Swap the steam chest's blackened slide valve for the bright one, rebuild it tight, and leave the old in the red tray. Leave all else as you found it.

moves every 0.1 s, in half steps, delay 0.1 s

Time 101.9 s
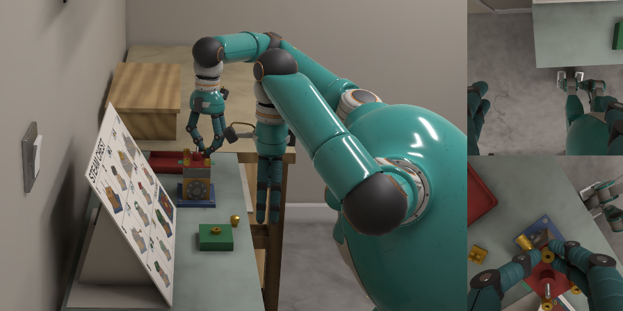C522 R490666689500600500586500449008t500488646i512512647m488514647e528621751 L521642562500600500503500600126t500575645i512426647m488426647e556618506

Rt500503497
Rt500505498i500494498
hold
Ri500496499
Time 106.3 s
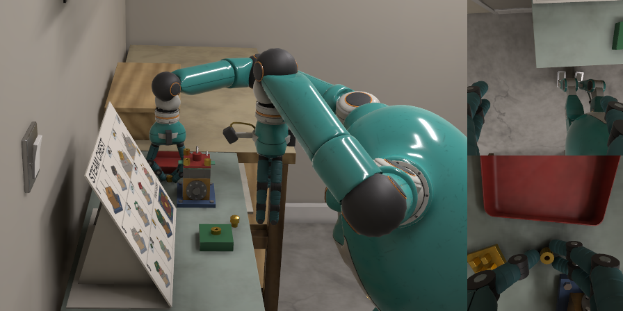C522 R466691702503600499599498515014t500484644i512514646m488516647e522636750 L521642562500600500503500600126t500575645i512426647m488426647e556618506

hold
R500500500t500495501
R500492500t500496502
R500484500
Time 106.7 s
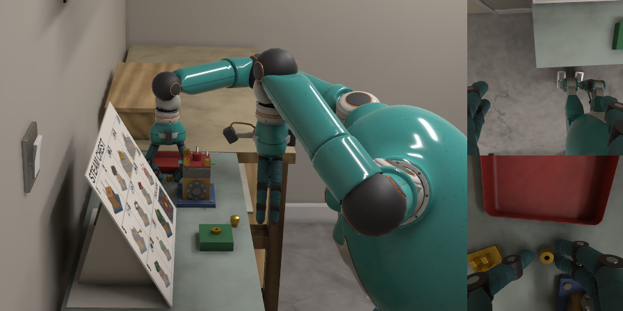C522 R466691702503600499599498515025t500477645i512519646m488519647e522636750 L521642562500600500503500600126t500575645i512426647m488426647e556618506

R498482499t500503500
R498484499t500505499
R500490500t500505499
hold
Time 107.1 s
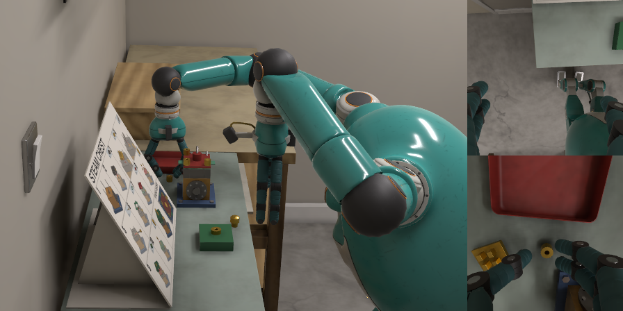C522 R466688702503600499599498515025t500477646i512519646m488519647e522635750 L521642562500600500503500600126t500575645i512426647m488426647e556618506

hold
hold
R500478500500506500500t500499500i500502500m500502500
R503454499500512500500
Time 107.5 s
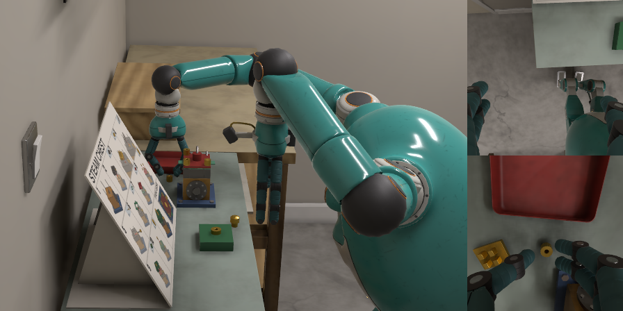C522 R466687702503600499599497515023t500479645i512519646m488519647e522634750 L521642562500600500503500600126t500575645i512426647m488426647e556618506

R507430495502524501500e505466496
R512414491503538499500e503458490
R517408477502556501500e500458487
R523416462502570501500e497458480
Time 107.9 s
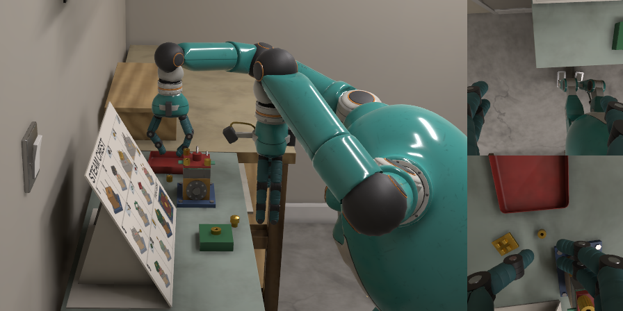C522 R468671701502600499600498491026t500478645i512521646m488521647e523628749 L521642562500600500503500600126t500575645i512426647m488426647e556618506

R528432445504578502500
R530452432504580502500
R527466426502572501500
R522480430500562500500
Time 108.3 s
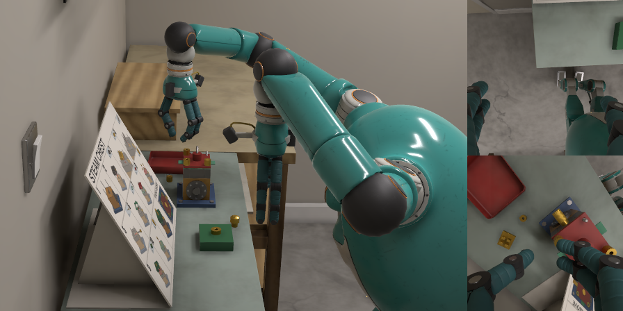C522 R475657688500600500579500439026t500478645i512521646m488521647e521620744 L521642562500600500503500600126t500575645i512426647m488426647e556618506

R518498442500546500500e487482470
R515512451500534500500
R512526457500530500500
R509538462500526500500
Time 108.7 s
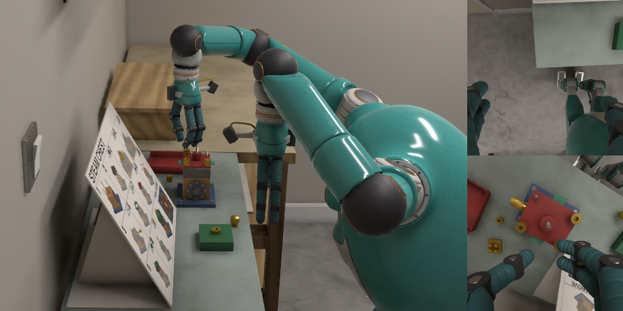C522 R478657675500600500555500416026t500478645i512521646m488521647e518616737 L521642562500600500503500600126t500575645i512426647m488426647e556618506

R506542476500516500500
R502536492
R502522501
hold
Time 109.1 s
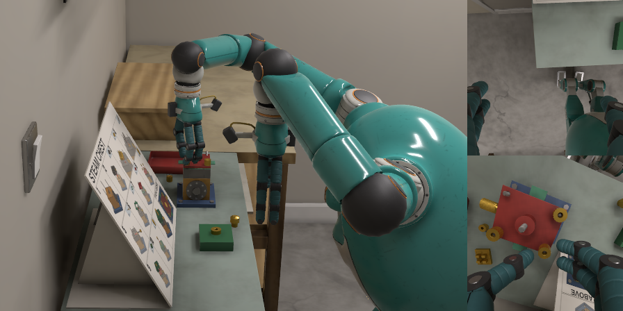C522 R479665671500600501546500411026t500478645i512521646m488521647e516619735 L521642562500600500503500600126t500575645i512426647m488426647e556618506

R500500500
hold
R496500498
R480500496
R463502493500502500500
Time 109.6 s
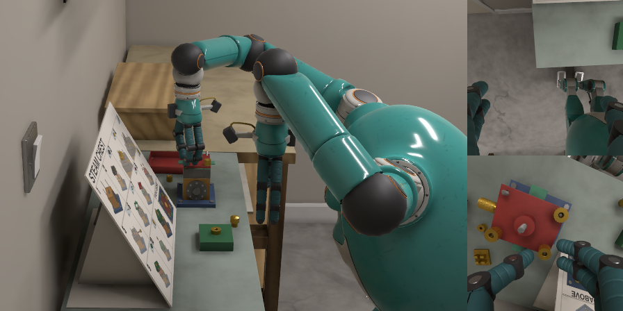C522 R479666671500600500546500411026t500478645i512521646m488521647e516619735 L521642562500600500503500600126t500575645i512426647m488426647e556618506

R462502507
R474500522
R498500524e513494518
R517500518i500497500
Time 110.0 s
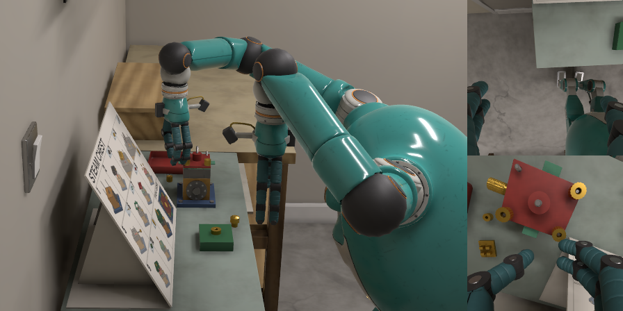C522 R472666673500600500545500411028t500478645i512525647m488521647e514621733 L520642561500600500503500600126t500575645i512426647m488426647e556618506

R529500518i500494499
R537502516i500489498
R548502487i500486497
R555500453i500487497
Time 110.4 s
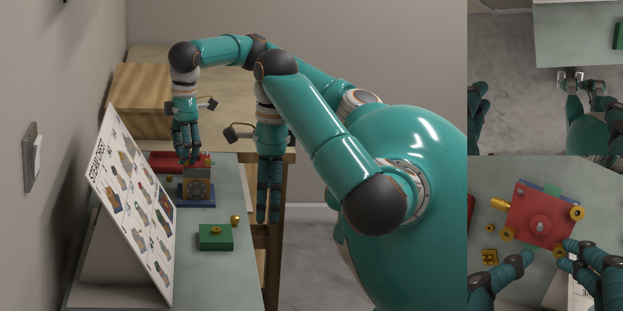C522 R478666674499600500544500410027t500478645i512525647m488521647e517619737 L521642562500600500503500600126t500575645i512426647m488426647e556618506

R530500453i500497499
R493500471i500502501
R473500479i500504501
R462502482t500508499
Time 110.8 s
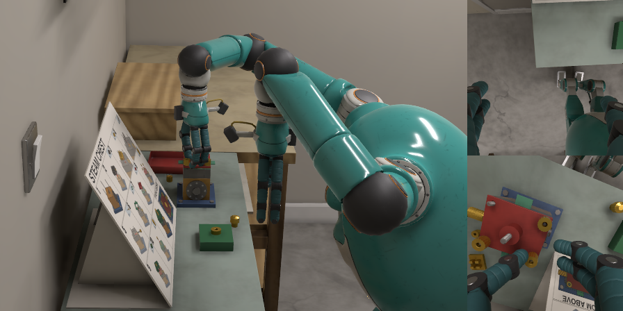C522 R482666668500600501544501410033t500470647i512519646m488521647e515619734 L521642562500600500503500600126t500575645i512426647m488426647e556618506

R450502512t500511498
R448500549t500511498e508502515
R477500551499500502500t500502499e515498526
R510500528t500499500
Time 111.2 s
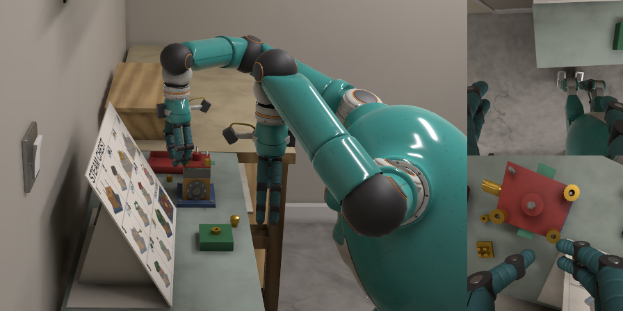C522 R473666672500600500545500411025t500481645i512524647m488521647e514620732 L521642561500600500503500600126t500575645i512426647m488426647e556618506

R526502519t500497500i500494499
R534502516i500489498
R549502486i500486498
R556502451i500487497
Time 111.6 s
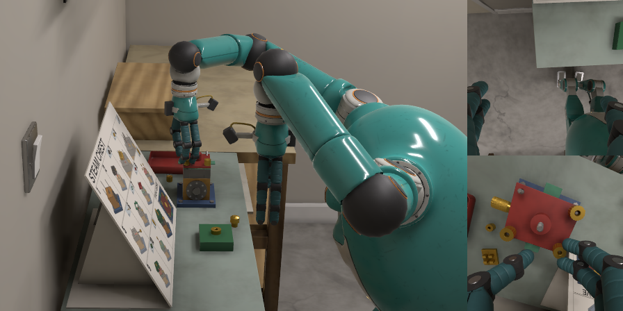C522 R478666675499600500544500410028t500478645i512525647m488522647e517619737 L521642562500600500503500600126t500575645i512426647m488426647e556618506

R530500453i500496499
R493498471i500502500
R471500478i500504501
R462502482t500508499
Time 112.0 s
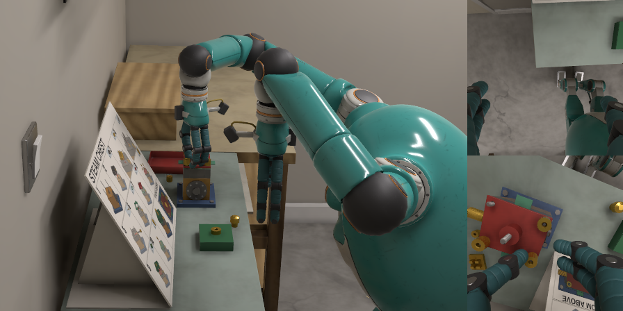C522 R483665668500600501544501410033t500470647i512518646m488521647e515619734 L521642562500600500503500600126t500575645i512426647m488426647e556618506

R452502513t500512499e496504495
R448502549t500511498e508504518
R474500552t500503499
R509502530t500498500
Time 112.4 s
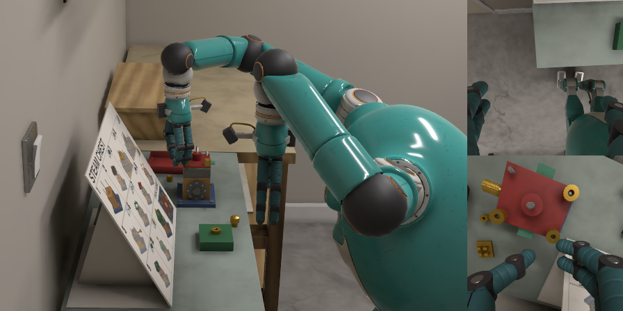C522 R473666672500600500545500411025t500481645i512524647m488521647e514619732 L521642561500600500503500600126t500575645i512426647m488426647e556618506

R526502519i500494499
R535502515i500489498
R547502485i500486497
R556500451i500487497
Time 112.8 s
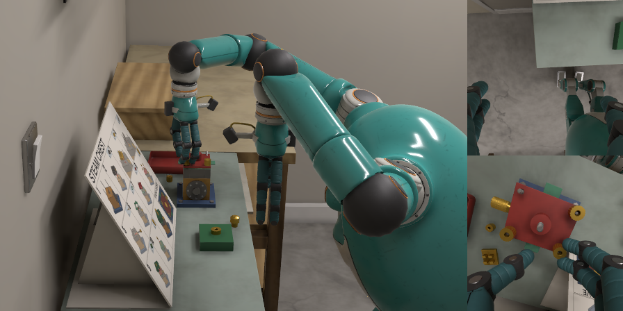C522 R478666675499600500544500410028t500478645i512525647m488522647e517619737 L521642562500600500503500600126t500575645i512426647m488426647e557618506

R530500453i500496499
R493498471i500502501
R473500479
R462502482t500508498i500503501
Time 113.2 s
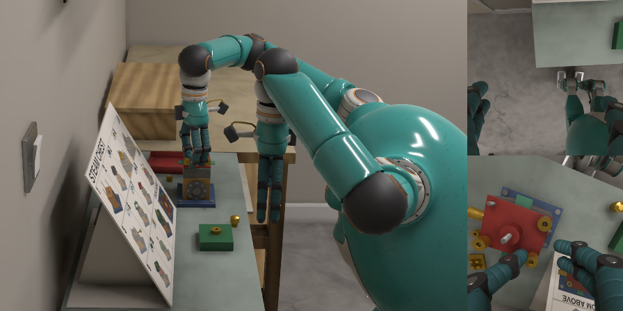C522 R482665668500600501544501410033t500470647i512519646m488521647e515619734 L521642562500600500503500600126t500575645i512426647m488426647e556618506

R450502512t500512498e497500494
R448500549t500511498
R475498550t500502500
R510502528t500498500
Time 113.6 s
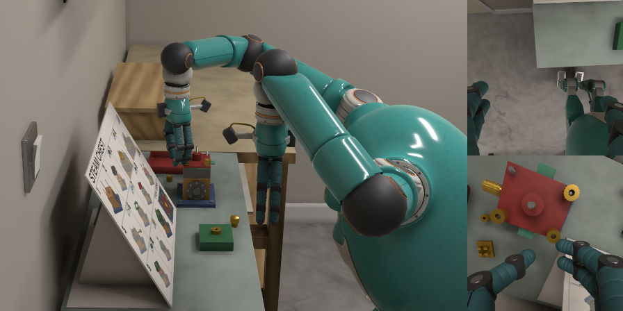C522 R473665672500600500545500411025t500481645i512524647m488521647e514619732 L521642561500600500503500600126t500575645i512426647m488426647e556618506

R526504519
R535504515i500490498
R549502486i500486497
R556500451i500487497
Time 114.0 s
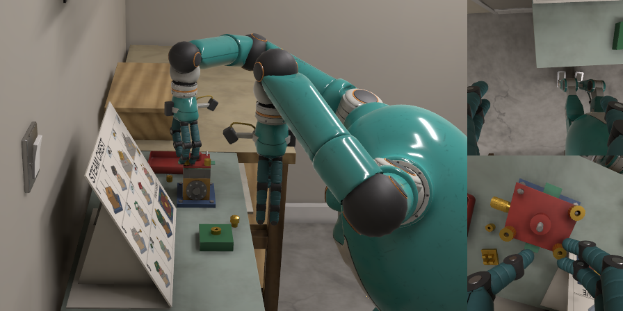C522 R478666675499600500544500410028t500478645i512525647m488522647e517619737 L521642562500600500503500600126t500575645i512426647m488426647e556618506

R530500453i500496499
R493500471i500502500
R471500478i500504501
R460500481t500508499
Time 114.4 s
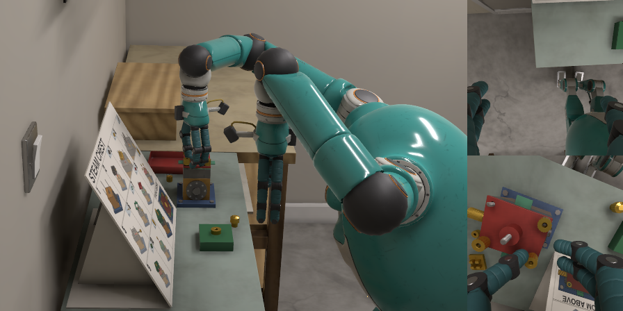C522 R483666668500600501544501410032t500470647i512519646m488521647e515619734 L521642562500600500503500600126t500575645i512426647m488426647e556618506

R450502512t500511498e497502496
R448502549t500511498e508502515
R475500550t500502499
R509502530t500499500
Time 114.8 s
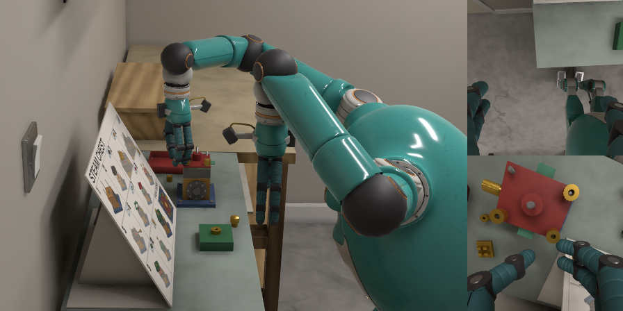C522 R473666672500600500545500411025t500481645i512524647m488521647e514619732 L521642561500600500503500600126t500575645i512426647m488426647e556618506

R526502519t500497501i500495499
R532502517i500489498
R529502497i500486497
R524502472i500486497
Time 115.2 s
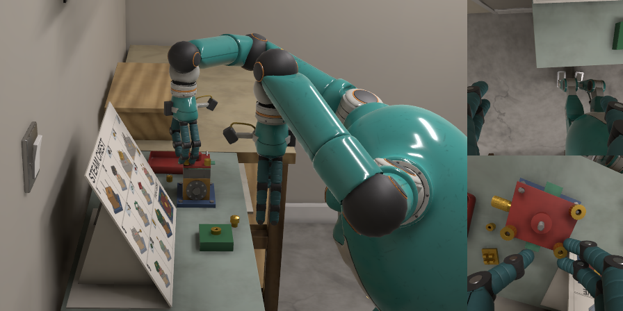C522 R477666675499600500545500411029t500478646i512527648m488521647e517619737 L521642562500600500503500600126t500575645i512426647m488426647e556618506

R516500475i500490498
Ri500500501
R500500500i500504501
hold
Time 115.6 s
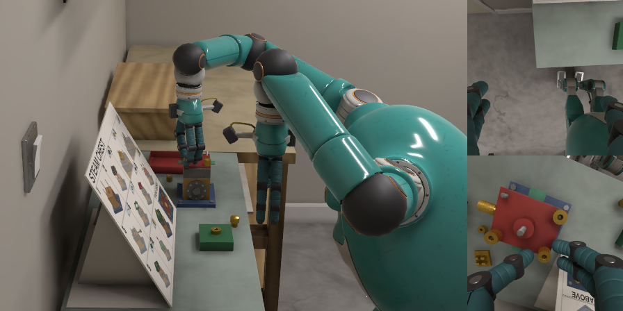C522 R480666671500600500545500411024t500478646i512517646m488521647e516619735 L521642562500600500503500600126t500575645i512426647m488426647e556618506

hold
hold
R512498502
R524498502
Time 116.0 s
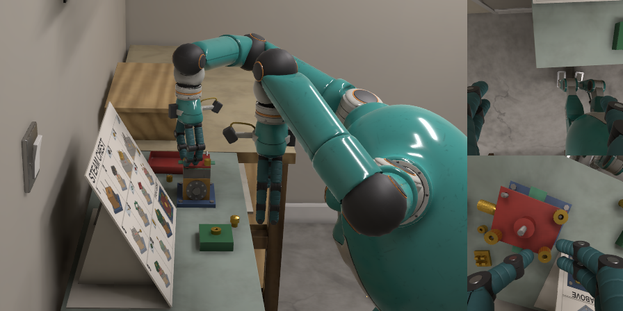C522 R480666671500600500545500411026t500478646i512521646m488521647e516619735 L521642562500600500503500600126t500575645i512426647m488426647e556618506

R525498488
R519500474
R501502473
R479500480
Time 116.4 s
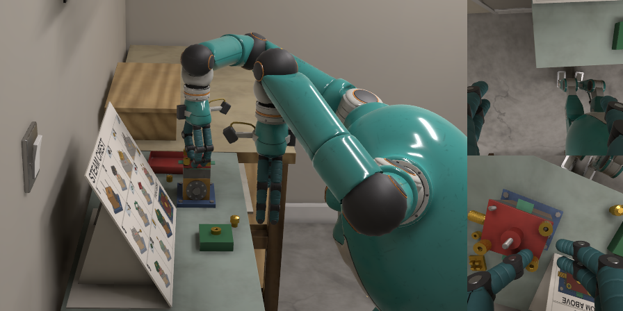C522 R485666668500600501545501411028t500476646i512521646m488521647e516618735 L521642562500600500503500600126t500575645i512426647m488426647e556618506

R468500480t500504499
R456502481t500506498
R447502510t500511497e497502496
R448500549t500511497e508502515
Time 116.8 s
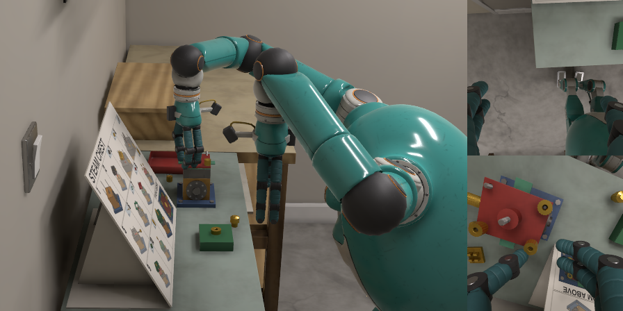C522 R478666666500600500545500411029t500475646i512521646m488521647e514619731 L520642562500600500503500600126t500575645i512426647m488426647e556618506

R477498551t500503499
R509502530t500499501
R525504521
R535504515t500498501i500490498
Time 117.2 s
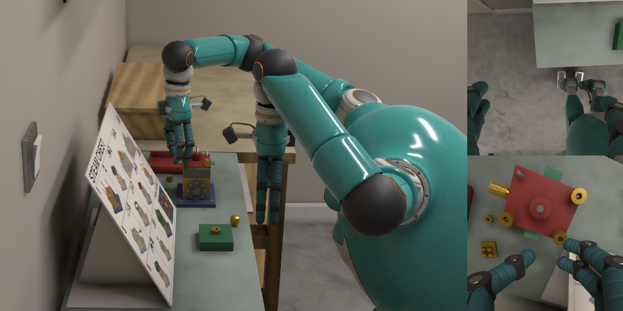C522 R474665673500600499545500411029t500480645i512530648m488521647e515619734 L520642561500600500503500600126t500575645i512426647m488426647e556618506

R549502486i500486498
R556500451i500487497
R530500453i500497499
R493500471i500502500
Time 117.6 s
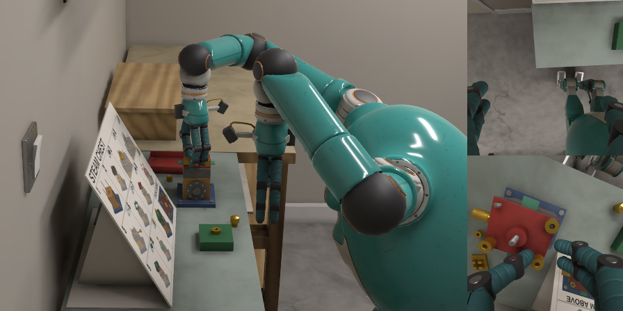C522 R484666669499600501545501411026t500476646i512518646m488521647e516619736 L521642562500600500503500600126t500575645i512426647m488426647e556618506

R471500478
R460500481t500508498
R450502512t500511498e497502496
R448502549t500511497e508504518
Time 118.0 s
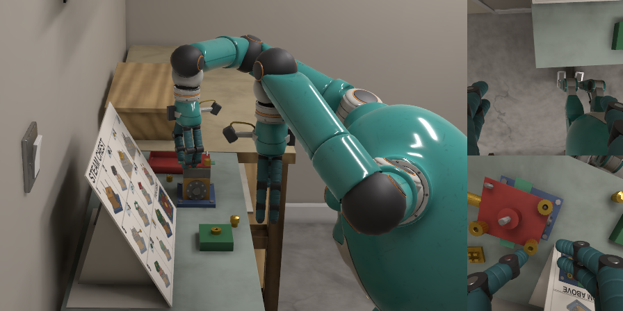C522 R478666666500600500545500411029t500475646i512520646m488521647e514619731 L520642562500600500503500600126t500575645i512426647m488426647e556618506

R475500550t500502499
R509502530t500499500
R525502521t500497501
R535502515i500490499
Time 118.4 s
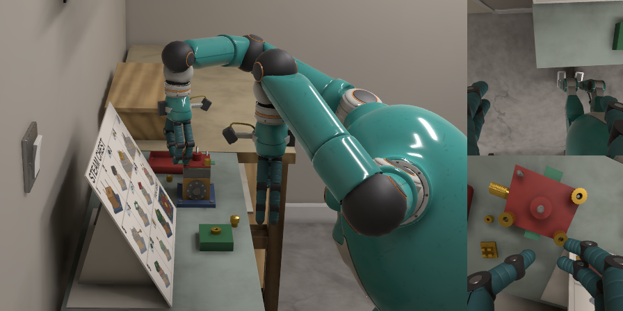C522 R474665673500600499545500411029t500480645i512531648m488521647e515619735 L520642561500600500503500600126t500575645i512426647m488426647e557618506

R549502486i500486498
R556500451i500487498
R530500453i500496499
R493500471i500501500
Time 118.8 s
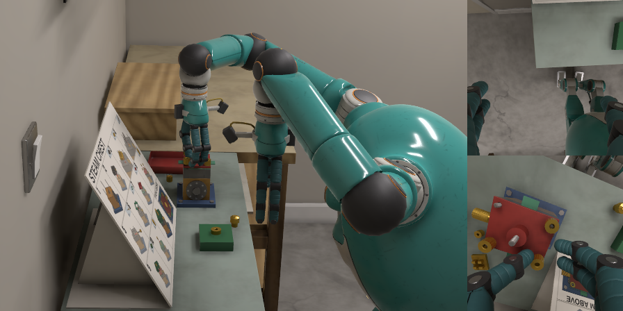C522 R484666669499600501545501411027t500476646i512518646m488522647e516619736 L521642562500600500503500600126t500575645i512426647m488426647e556618506

R471500478i500503501
R460502481t500508498e488496475
R450502512t500512498i500502500
R448500549t500510498
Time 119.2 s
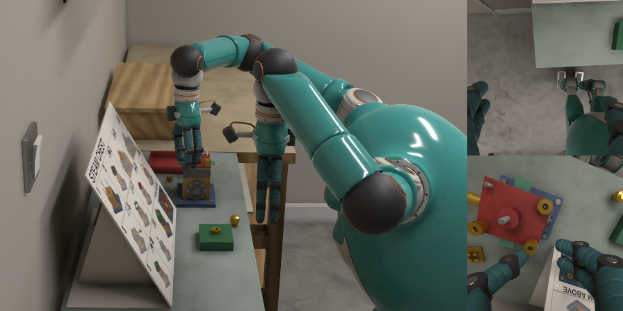C522 R478666666500600500545500411028t500475646i512520647m488521647e514618731 L520642562500600500503500600126t500575645i512426647m488426647e556618506

R477500551t500502500
R509500530t500498500
R526502519i500495499
R535502515i500489498
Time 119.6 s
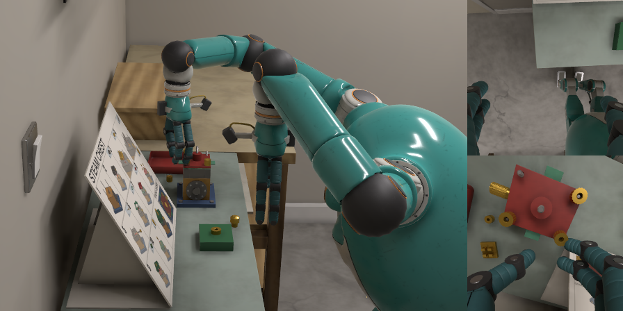C522 R474665674500600499545500411030t500479645i512531648m488521647e515619735 L520642561500600500503500600126t500575645i512426647m488426647e557618506

R549502486i500486498
R556502451i500487497
R530500453i500496499
R493498471i500502500
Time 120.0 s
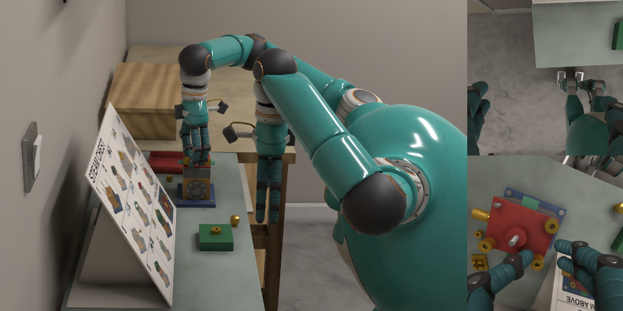C522 R484666669499600501545501411027t500476646i512518646m488522647e516619736 L521642562500600500503500600126t500575645i512426647m488426647e556618506

R471500478e487498474
R460500481t500508499i500503501e488496475
R450502512t500512498
R448500549t500510498
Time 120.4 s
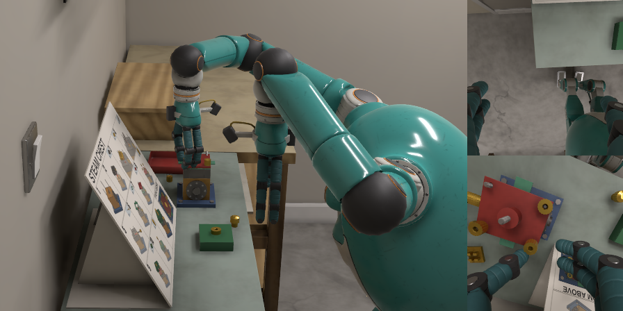C522 R478666666500600500545500411029t500475646i512520646m488521647e514618731 L520642562500600500503500600126t500575645i512426647m488426647e556618506

R477500551t500502499
R510500528t500498500
R526502519
R532504517i500490498
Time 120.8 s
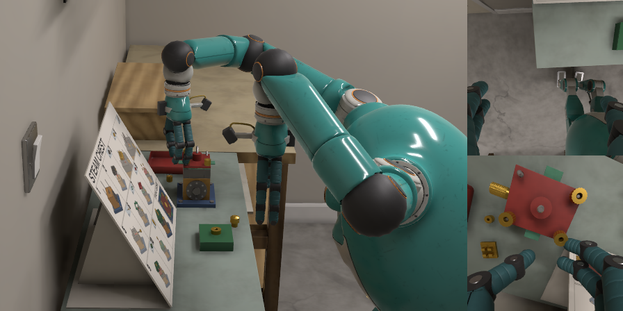C522 R474665673500600499545500411030t500479645i512531648m488521647e515620735 L520642561500600500503500600126t500575645i512426647m488426647e557618506

R528502495i500486497
R522500471i500487497
R512500477i500492498
R500500496i500500501
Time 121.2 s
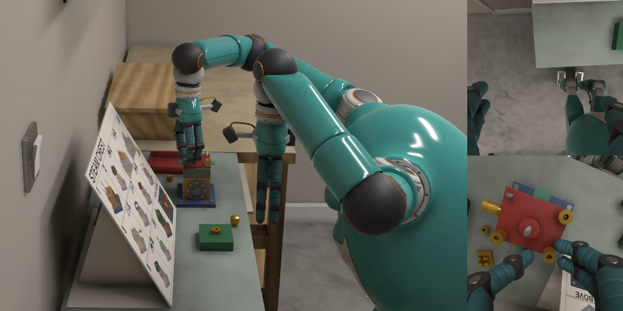C522 R479666672500600500545500411024t500478645i512518646m488522647e516619736 L520642562500600500503500600126t500575645i512426647m488426647e556618506

R497500505i500503501
Ri500504501
hold
hold
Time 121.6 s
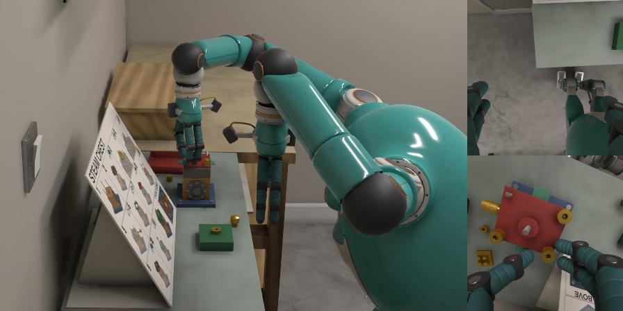C522 R479666672500600500545500411025t500478645i512520646m488521647e516619736 L521642562500600500503500600126t500575645i512426647m488426647e556618506

hold
Rt500503500i500496500m500496500
Rt500504500i500495500m500495500
Ri500495500m500495500
Rt500504500i500495500m500495500
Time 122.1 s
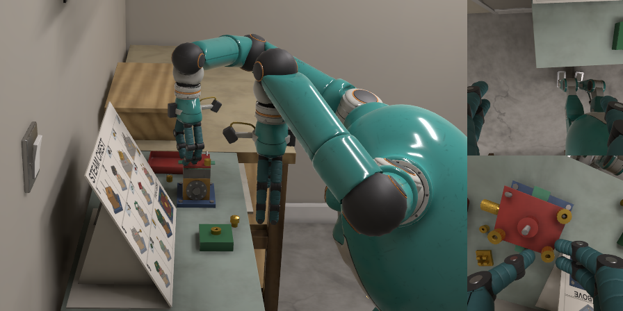C522 R479666672500600500545500411021t500480645i512518647m488519647e516619736 L521642562500600500503500600126t500575645i512426647m488426647e556618506

Rt500504500i500495500m500495500
Rt500504500i500495500m500495500
Rt500504501i500495500m500495500
Rt500504501i500495500m500494500
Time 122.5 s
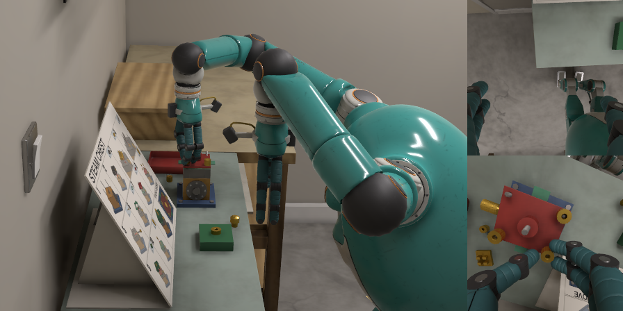C522 R479666672500600500545500411011t500485645i512513647m488513647e516619736 L521642562500600500503500600126t500575645i512426647m488426647e556618506

Rt500502501i500500499m500500499
Rt500503498i500497498m500497498
Rt500506496i500495497m500495497
Rt500508495i500493497m500492497
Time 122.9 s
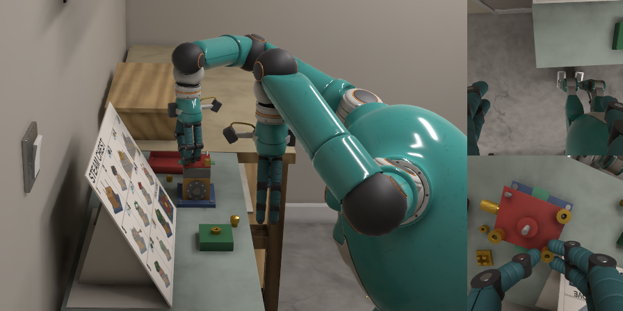C522 R479666672500600500545500411008t500487646i512511647m488512647e516619736 L521642562500600500503500600126t500575645i512426647m488426647e556618506

Rt500507497
Ri500494498
hold
R500498500
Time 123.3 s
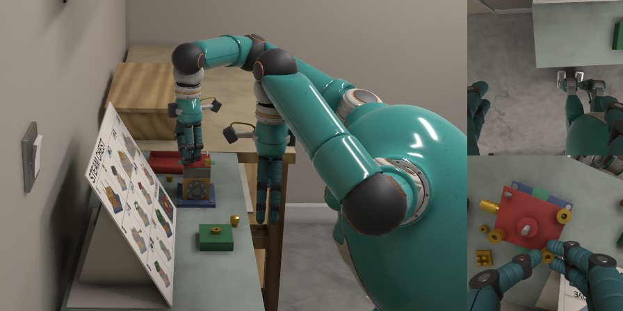C522 R479666672500600500545500411005t500488645i512510646m488511646e516619736 L521642562500600500503500600126t500575645i512426647m488426647e556618506

R500498500500492500500i500495499
R498498499500454500500e500500500
R498498499500414500500
R498498499498396499500
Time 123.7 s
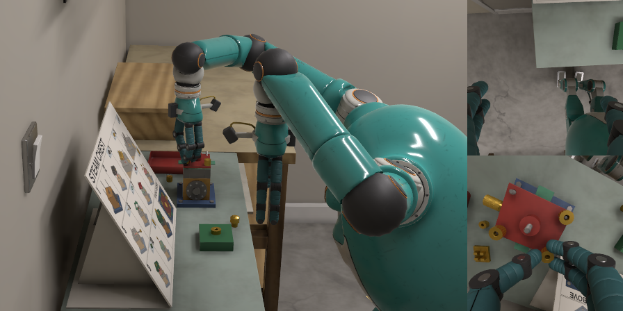C522 R479665672500600500558500418005t500488645i512510646m488511646e516619736 L521642562500600500503500600126t500575645i512426647m488426647e556618506

R499498497498400499500e495510497
R499498497500438500500
R498496499500480500500
R500496500500496500500
